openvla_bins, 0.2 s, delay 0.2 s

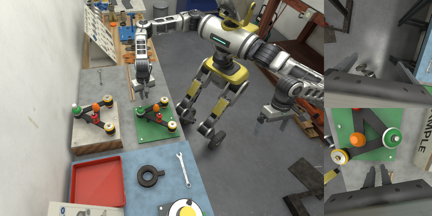R -96 -62 995, -3 63 78, -88 35 -31, 17. L 440 93 753, 3 80 59, -97 15 -16, 110. Base. Camera 836, 3 -63 -78

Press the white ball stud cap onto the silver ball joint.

124 139 104 128 128 128 0 128 128 128 128 128 128 255 128 128 128
